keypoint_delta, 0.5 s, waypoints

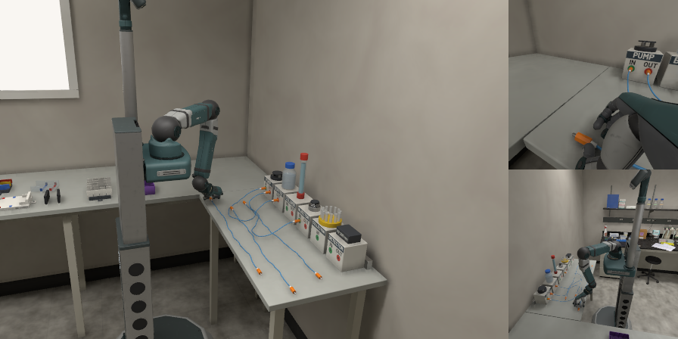R -194 882 1973, -27 80 53, 89 0 46, 15, tips 17 26 107, 17 68 108, 7 43 74. Camera 897, 1 34 94, 100 -4 0

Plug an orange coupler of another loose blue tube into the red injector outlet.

R499523510502499502494499498t501504500i501496501m500500500
